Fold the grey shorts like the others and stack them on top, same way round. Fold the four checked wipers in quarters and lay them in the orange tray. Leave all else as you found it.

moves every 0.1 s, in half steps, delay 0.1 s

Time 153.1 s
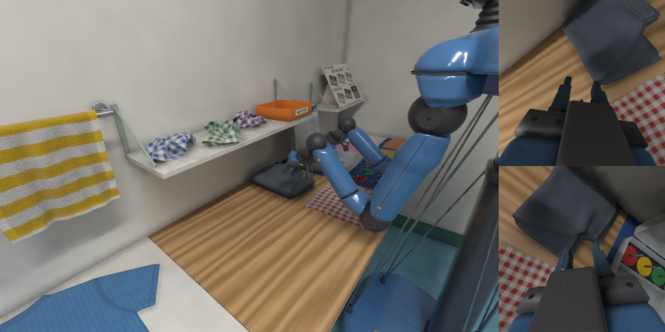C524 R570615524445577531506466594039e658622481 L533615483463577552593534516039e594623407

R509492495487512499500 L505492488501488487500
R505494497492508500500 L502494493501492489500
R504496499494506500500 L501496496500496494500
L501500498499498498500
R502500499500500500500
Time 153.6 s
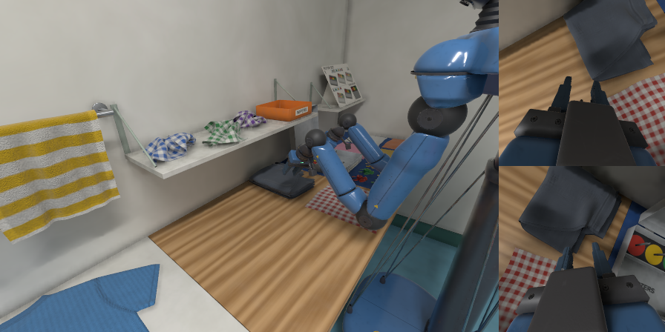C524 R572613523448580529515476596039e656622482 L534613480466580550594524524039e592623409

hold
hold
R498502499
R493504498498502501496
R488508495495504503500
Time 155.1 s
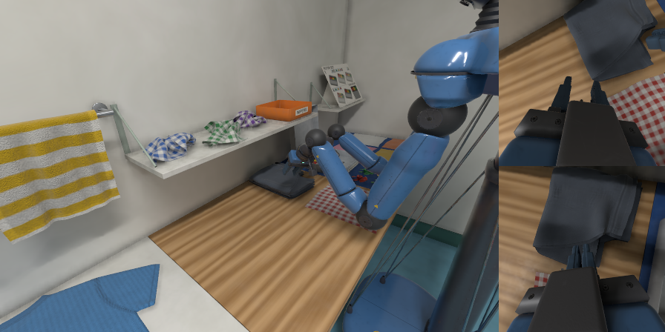C524 R557625519444579522536499593001e654621481 L534613480466580549594524524039e592623409

R472520510486514508500
R473520514485512506500
R472518518486508504500
R473514522490506501500
R473514522490504501500
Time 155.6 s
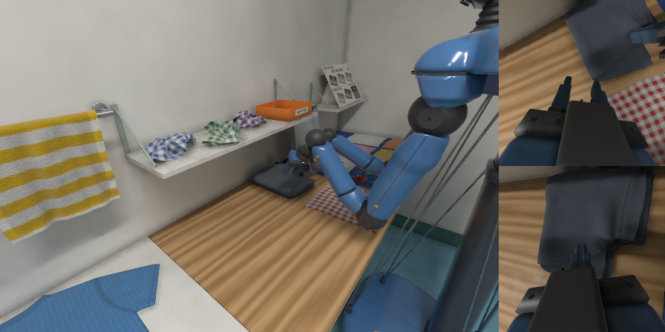C524 R549631522442579518546514588000e650619483 L534613480466580549594524524039e592623409

R472512520490504503500 L500500500
R473512522490506501500
R475514521488506501500
R479520520488506501500
R488528518492504500500
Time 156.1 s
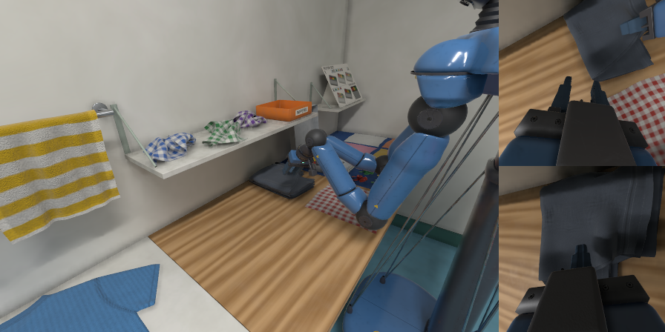C524 R541635528442581512550523583000e643616488 L534614480466580549594524524039e592623409

R496528518496504501500
R509524518
R518518522
R524510527
R526504528
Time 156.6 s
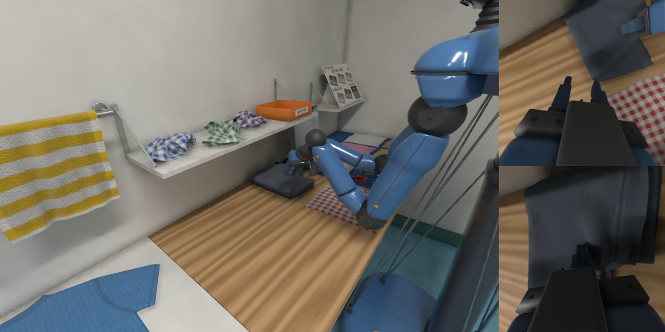C524 R543641534442581511552526581000e644615490 L534614480466580549594524524039e592623409

R526502528
R526502528
R529504530
R526504526
R517504518
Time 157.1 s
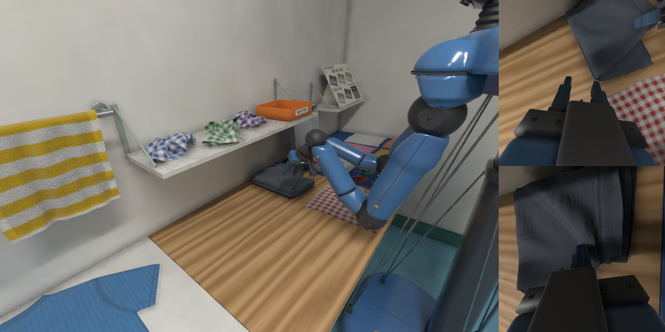C524 R550642542442581511552526581000e648617493 L534614480466580550594524524039e592623409

R506502507
hold
hold
R512504513
R523506525
R529508530
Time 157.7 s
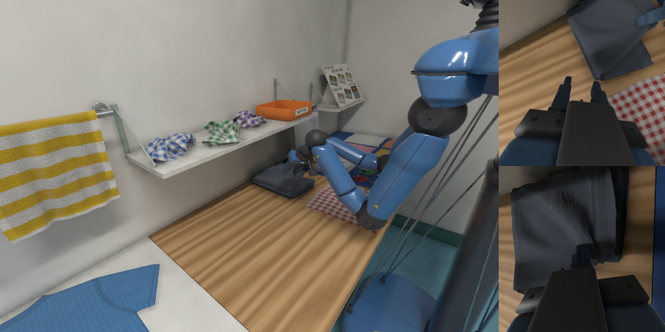C524 R552642544442581511552526581000e649617493 L534614480466580550594524524039e592623409

R529508531
R527506530
R526502528
R525494522502500499500
R520484513506502500500
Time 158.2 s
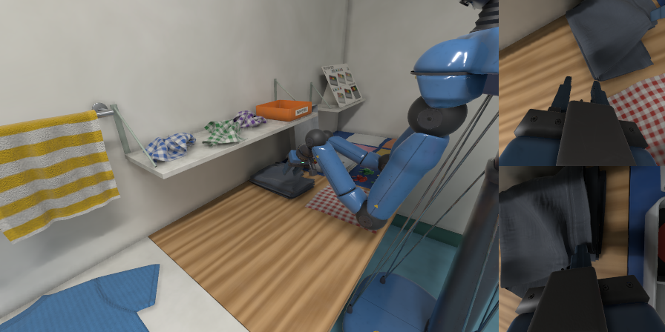C524 R560644553442581511552526581000e652617496 L534614480466580549594524524039e592623409

R517474502509504502500
R515466496507504502500
R514464490506502500500
R515466488506502500510
R515468488508502498507
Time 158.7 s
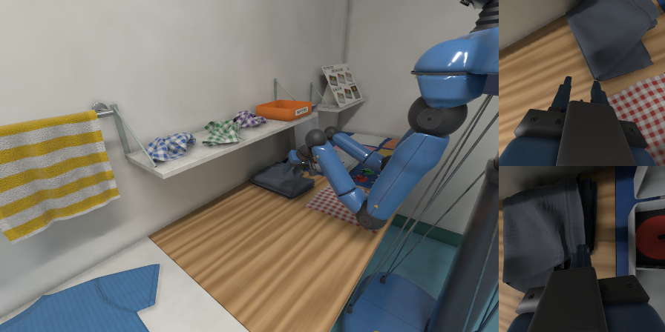C524 R565636553442579517554522582000e655619494 L534614480466580550594524524039e592623409

R516468483507498496510
R517470479507496496500
R517474477507496494509
R514476475507496494500
R512474474507496494505
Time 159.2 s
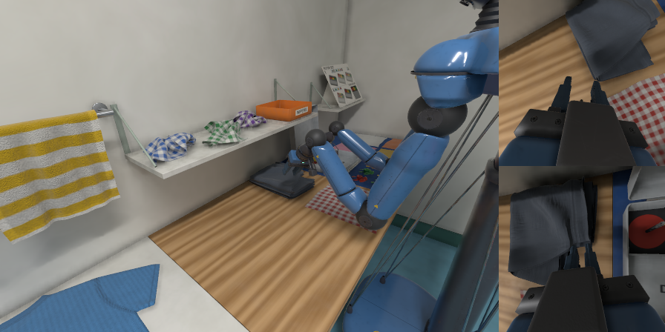C524 R569628548444580522553514584015e656620491 L534614480466580549594524524039e592623409

R511476472507496494500
R509478471507496494504
R508480469507496494500
R508482467505496495505
R507484465505494495500
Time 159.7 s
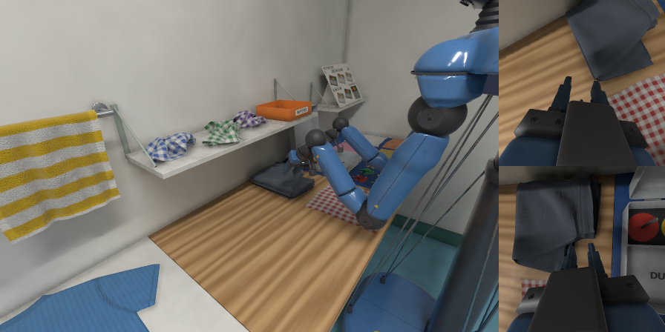C524 R572622540447581526550505586024e656621488 L534614480466580549594524524039e592623409

R507486465505496495504
R505486465505496497500
R505488465505496497504
R505490465505496495500
R505490465505496495500
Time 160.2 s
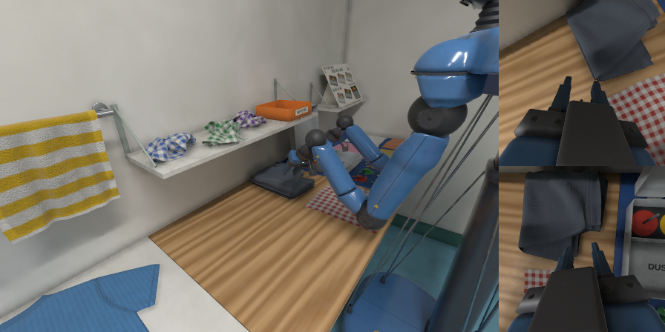C524 R574618530450582528547499588037e657622484 L534614480466580549594524524039e592623409

R502492470503498497500
R502496477503498497503
R502498485
R501498489
hold
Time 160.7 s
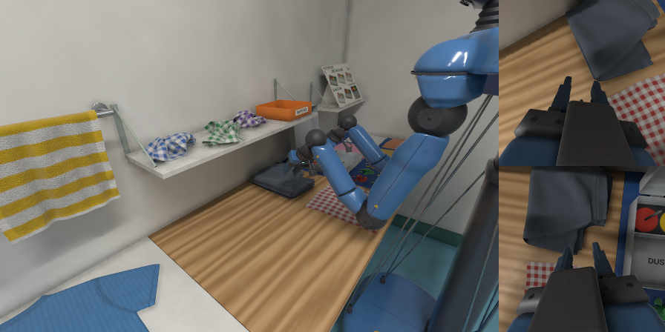C524 R575616523452582530545494589040e657622482 L534614480466580549594524524039e592623409

hold
hold
R500496500 L500496500
R500490500 L500490500
R500480500e498482501 L500480500e500482500
R500470500e502468499 L500470500e501468498
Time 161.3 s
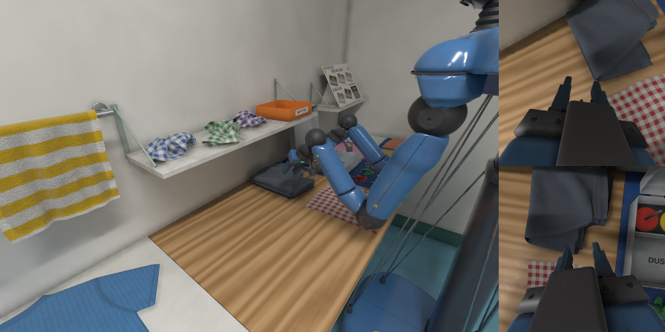C524 R575615523452582529545494589040e656622482 L534613480466580550594524524039e592622410

R500462500e502460499 L502462499e501460498
R502454499e496458501 L502456499e499458502
R502448499e492456502 L500448500e495456505
R500452500e494458502 L500452500e497458503
R500458500e498460501 L500458500e500460500
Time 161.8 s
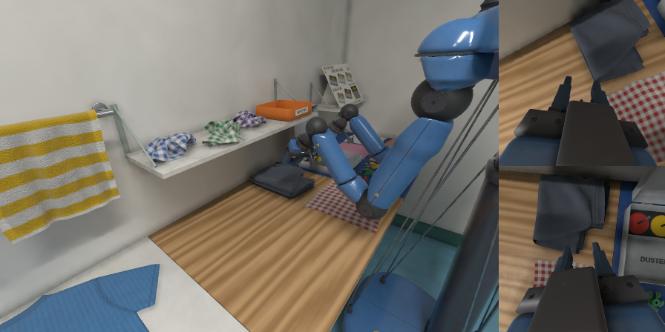C524 R575603523452582529545494589040e655611482 L534601480466580549594524524039e591612411

R500460500e500460500 L500460500e500460500
R500462500e502460499 L500460500e501460498
R500462500e502460499 L500460500e501460498
R500460500e500460500 L500458500e500460500
R500458500e498460501 L500458500e498460501
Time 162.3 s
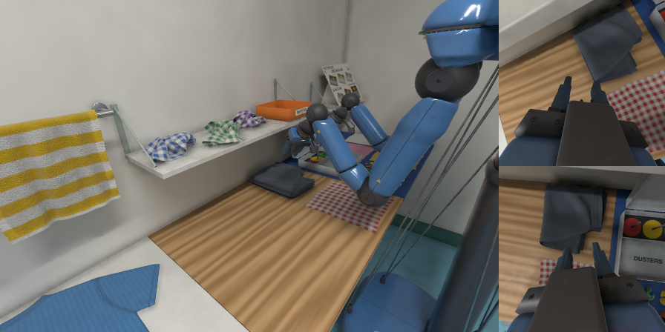C524 R575592523452582529545494589040e655599482 L534589480466580550594524524039e591600411

R500460500e500460500 L500460500e500460500
R502460499e500460500 L500460500e502460499
R502462499e502460499 L502462499e501460498
R500460500e502460499 L502462499e501460498
R499458498e498460501 L500458500e500460500
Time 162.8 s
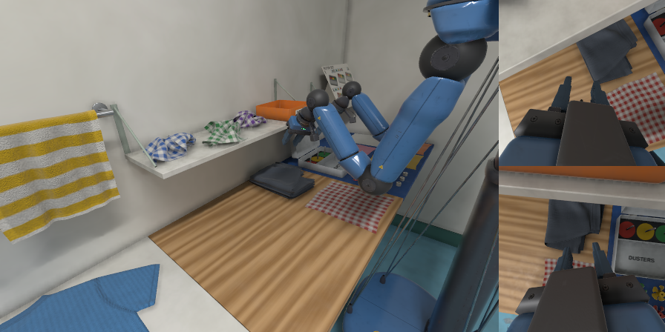C524 R575581523452582529545494589040e655588482 L534578480466580549594524524039e591589411

R499458498e500460500 L500458500e500460500
R500460500e500460500 L499460498e500460500
R500462500e502460499 L499462498e501462498
R500460500e500460500 L500460500e500460500
R502460499e500460500 L500458500e500460500
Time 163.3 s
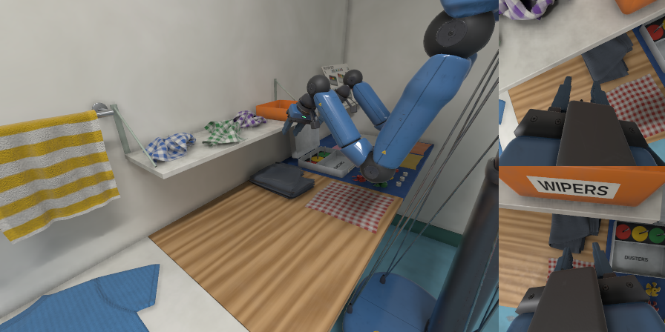C524 R575569523452582529545494589040e655577482 L534567480466580549594524524039e591578411

R502464499e504462499 L500464500e503462497
R500474500e509464495 L500474500e508464492
R500484500e505476497 L502484499e507478494
L502494499
hold
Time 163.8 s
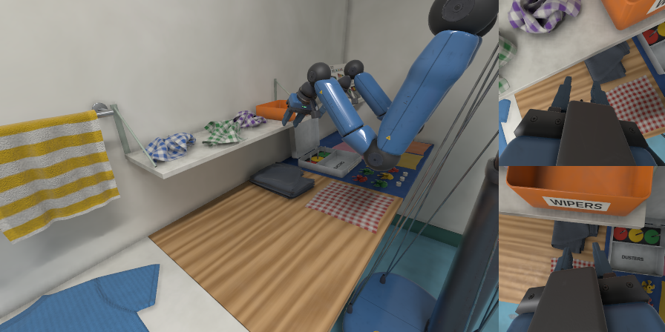C524 R575561523452582529545494589040e657567482 L534559480466580550594524524039e592568409

hold
hold
hold
R506502498501498498500 L505502497498502501500
R511506495503494497500 L512508492496504501500
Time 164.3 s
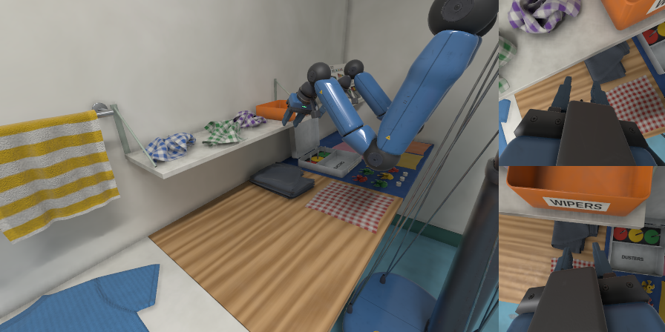C524 R575561523452582529545494589040e657567482 L534559480466580549594524524039e592568410

R520514490503490495500 L521518486494506502500
R532522487504488491500 L528526482492508502500
R543532482505482486500 L537534476488512501500
R549538481507478486500 L546542471484516502500
R549544481508478483500 L548548470484518502500
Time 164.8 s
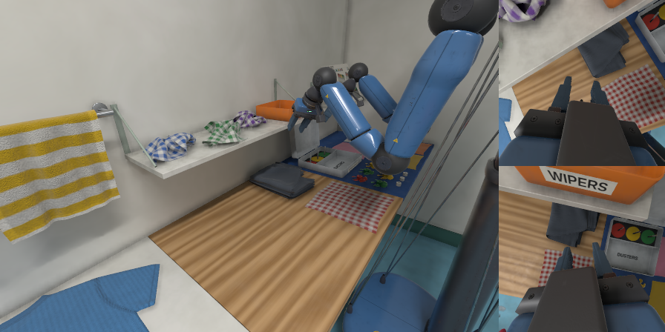C524 R582567520455585527534488593040e663569479 L540565476469583546595527516039e597570405

R549546481508476483500 L546550469485518504500
R549546481508476483500 L544550472483518505500
R545546484508476483500 L543552474482516503500
R541548485506476484500 L539552477482516503500
R540550487504476484500 L536552480484518500500
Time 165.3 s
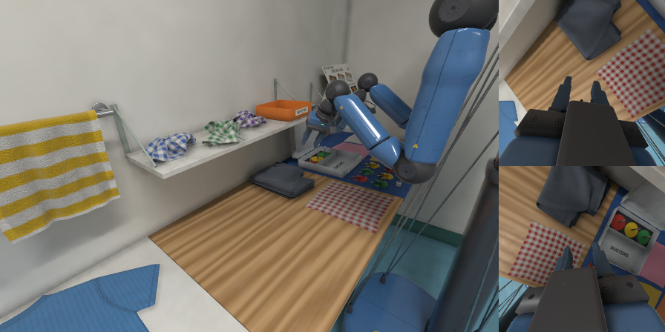C524 R596579515463589525509477597040e677572472 L553579468473589537595531495039e607572393

R536550488502474485500 L535552482485518498500
R534550487500474485500 L535552482487518497500
R532550487500474485500 L533552483489516497500
R532548487500472485500 L533550485488516495500
R532550487498472486500 L531550485486518495500
